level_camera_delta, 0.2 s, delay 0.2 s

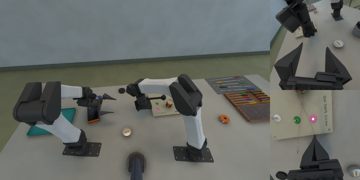R 112 621 400, 22 97 4, 16 0 -99, 0. L -128 516 351, 94 33 2, -12 42 -90, 75. Camera 645, 0 73 68, 100 0 0

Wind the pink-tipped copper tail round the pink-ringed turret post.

R513500474499493506500 L500500500500500500500
